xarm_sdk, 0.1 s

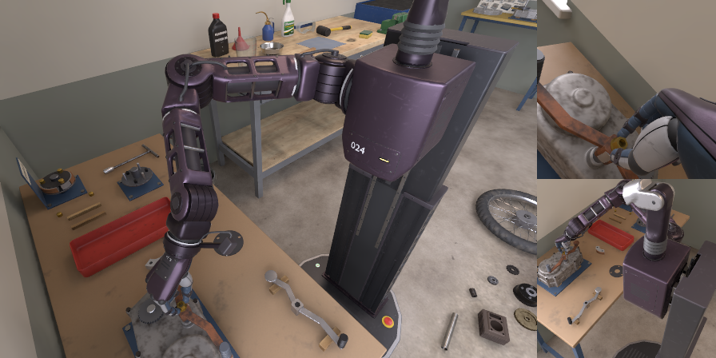R 569 -90 968, -2 5 -100, 99 13 -1, 4, tips 11 27 104, 15 51 106, 5 37 54, -8 34 49, -18 34 44. Base. Camera 614 199 1490, -52 -54 -66, -72 70 -1
arm.set_servo_cartesian([568.8, -90.4, 968.1, -179.2, -3.2, 97.7])
arm.set_gripper_position(44)
arm.move_thumb(11.1, 27.4, 104.4)
arm.move_index(14.5, 51.4, 105.8)
arm.move_middle(5.1, 36.8, 54.3)
arm.move_ring(-8.0, 33.6, 48.9)
arm.move_little(-18.2, 33.7, 43.7)
base.move(0.0, 0.0, 0.0)

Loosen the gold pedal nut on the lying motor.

arm.set_servo_cartesian([569.6, -89.6, 968.5, -179.8, -3.0, 66.7])
arm.set_gripper_position(105)
arm.move_thumb(12.1, 23.5, 104.3)
arm.move_index(14.4, 55.5, 105.8)
arm.move_middle(5.0, 36.8, 54.4)
arm.move_ring(-8.1, 33.4, 49.2)
arm.move_little(-18.0, 33.6, 43.7)
